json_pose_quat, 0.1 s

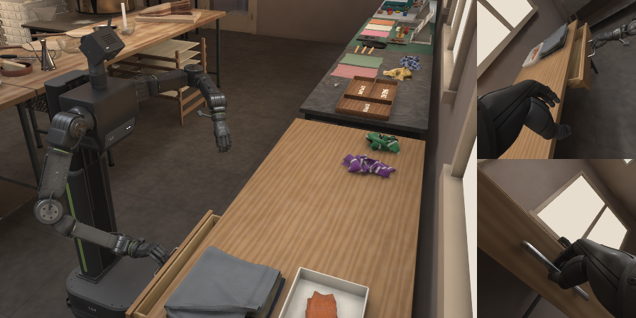R 487 -266 730, 85 -1 -53, 53 1 85, 0, tips 13 33 103, 18 43 105, 2 42 104, -11 45 102, -24 48 92. L 475 212 972, 0 0 -100, -65 76 0, 44, tips 13 -11 105, 18 -68 106, 3 -68 106, -11 -68 102, -23 -70 92. Base. Camera 1175 -1249 1836, -33 80 -49, 92 39 1
{"right": {"position": [0.487, -0.266, 0.730], "rotation": [0.347, 0.618, 0.619, 0.338], "gripper": 0.000, "thumb": [0.013, 0.033, 0.103], "index": [0.018, 0.043, 0.105], "middle": [0.002, 0.042, 0.104], "ring": [-0.011, 0.045, 0.102], "little": [-0.024, 0.048, 0.092]}, "left": {"position": [0.475, 0.212, 0.972], "rotation": [0.002, 0.346, -0.938, 0.000], "gripper": 0.044, "thumb": [0.013, -0.011, 0.105], "index": [0.018, -0.068, 0.106], "middle": [0.003, -0.068, 0.106], "ring": [-0.011, -0.068, 0.102], "little": [-0.023, -0.070, 0.092]}, "base": [0.000, 0.000, 0.000]}

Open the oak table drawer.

{"right": {"position": [0.454, -0.266, 0.732], "rotation": [0.344, 0.620, 0.617, 0.341], "thumb": [0.017, 0.060, 0.089], "index": [0.017, 0.028, 0.097], "middle": [0.004, 0.037, 0.101], "ring": [-0.010, 0.041, 0.100], "little": [-0.023, 0.043, 0.091]}, "left": {"position": [0.474, 0.212, 0.972], "rotation": [0.001, 0.346, -0.938, 0.000], "gripper": 0.045, "middle": [0.004, -0.067, 0.105], "little": [-0.024, -0.070, 0.092]}}
